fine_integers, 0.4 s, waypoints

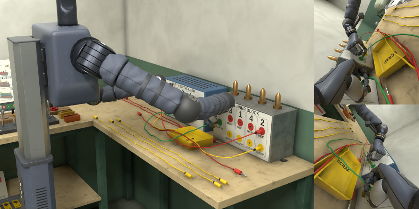R 620 -102 929, 33 27 -91, -6 96 26, 0, tips 17 37 107, 19 52 109, 7 44 70, -10 41 62, -22 39 56. L 611 40 928, 45 -15 -88, -17 95 -25, 0, tips 16 -39 106, 20 -50 108, 7 -45 63, -10 -43 56, -22 -42 51. Base. Camera -403 -1475 1542, 46 84 -29, 87 -49 0
62034,-10167,92944,-157,27727,3854,0,1746,3733,10701,1899,5174,10882,686,4395,6978,-980,4086,6215,-2158,3931,5586,61059,4016,92752,-3072,26610,-2918,0,1647,-3910,10635,1957,-5032,10817,664,-4474,6288,-1001,-4271,5598,-2207,-4162,5070,0,0,0

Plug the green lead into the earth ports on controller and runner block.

62997,-10224,92956,-156,27709,3824,0,1749,4272,10473,1999,4523,10475,680,4404,7001,-985,4091,6234,-2127,3931,5584,61979,4070,92744,-3084,26589,-2897,26,1993,-5651,9536,2297,-3439,9566,664,-4476,6279,-1017,-4288,5585,-2176,-4162,5059,-6,0,5
